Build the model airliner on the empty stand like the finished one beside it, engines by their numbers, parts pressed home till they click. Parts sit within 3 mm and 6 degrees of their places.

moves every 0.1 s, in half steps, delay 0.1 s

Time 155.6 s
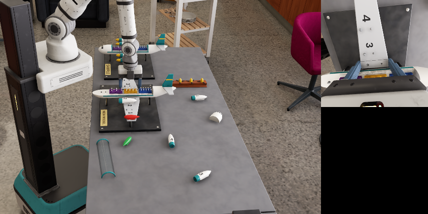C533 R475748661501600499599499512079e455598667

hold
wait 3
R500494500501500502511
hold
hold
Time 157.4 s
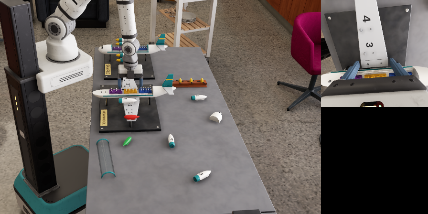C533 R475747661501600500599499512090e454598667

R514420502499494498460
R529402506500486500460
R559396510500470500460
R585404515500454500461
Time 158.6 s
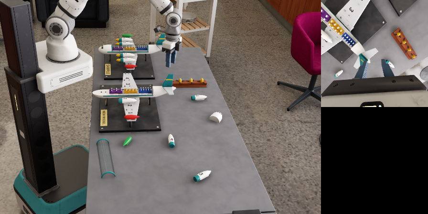C533 R526714670501600500542500591040e454596677

R624556522502434499500
R613576520500442497500
R594598514500454497500
R574614511500466497500
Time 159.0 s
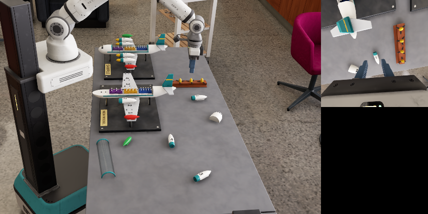C533 R552724675500600500495500600040e473616679

R549620507500480497500
R530614503500488497500
R513594501
R504570499
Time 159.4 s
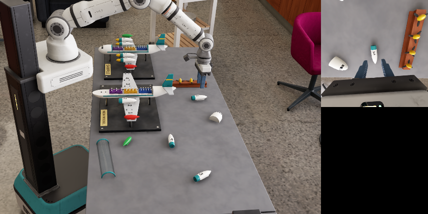C533 R563747677500600500477500597040e485637679

R502536499499500498500
R500512500
hold
hold
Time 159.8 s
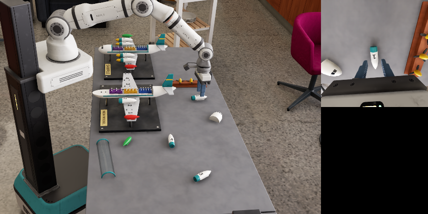C533 R564756677501600500476500597040e487644679

hold
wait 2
R499518498
R499534498501502502500
R499540498
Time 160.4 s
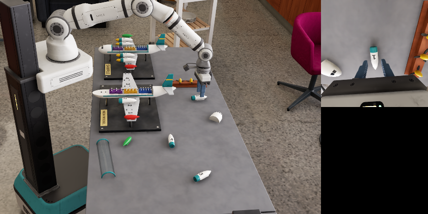C533 R564758677501600500477500597040e487645679

R500532500500500500460
R498518501
R500508500
hold
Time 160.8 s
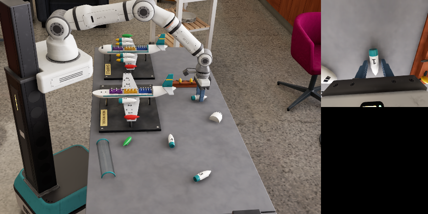C533 R564764677501600500477500597035e489650679

hold
hold
hold
hold
R500476500
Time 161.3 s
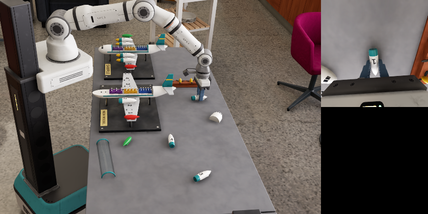C533 R564764677501600500477500597022e489650679

R498452501
R497420500
R492402496
R489380491
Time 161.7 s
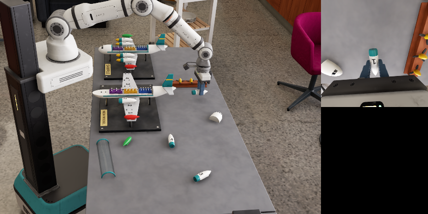C533 R564753677501600500477500597022e487643679

R481372487
R468372479
R455380471
R437396457
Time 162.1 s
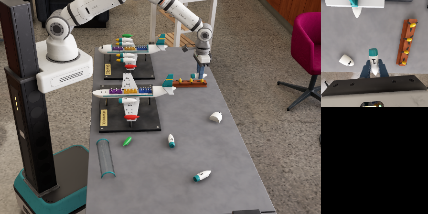C533 R559728673501600500477500597022e479625678

R418418443501498502500
R402452432
R393478427
R389496424498498501500
